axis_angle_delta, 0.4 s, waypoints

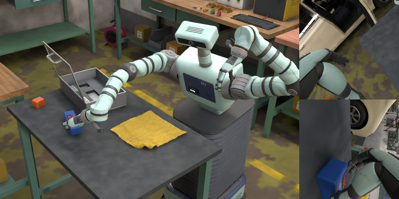R 734 -290 863, -33 -69 -64, 90 -43 0, 54, tips 13 -1 105, 17 64 106, 3 65 106. L 404 289 1165, 0 0 -100, -100 0 0, 81, tips 13 10 103, 18 -89 104, 3 -90 105. Base. Camera 1595 976 1865, -64 -58 -50, -68 73 1

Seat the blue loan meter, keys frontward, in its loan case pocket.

right position: -0.6 -0.9 2.4; rotation: 0.90 -0.44 0.01 6.8; gripper: 8.1; thumb: 0.0 -0.9 -0.1; index: 0.0 2.1 0.0; middle: 0.0 2.0 0.0
left position: 0.0 0.0 0.0; rotation: 0.77 -0.64 0.05 0.1
